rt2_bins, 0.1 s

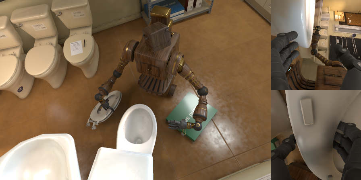R 551 -317 201, 6 42 -91, -14 -89 -42, 72, tips 0 -48 145, 23 47 147, 0 42 147, -23 39 146. L 520 343 433, 26 -96 -9, 2 -8 100, 75, tips 0 47 145, 23 -45 147, 0 -45 147, -23 -45 147. Camera 1054 462 2027, -39 -30 -87, -43 90 -12

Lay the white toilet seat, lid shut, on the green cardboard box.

0 128 128 130 130 128 128 139 128 128 128 128 128 128 128 128 128 128 128 128 128 128 128 128 128 128 103 128 128 128 128 128 128 128 128 128 128 128 128
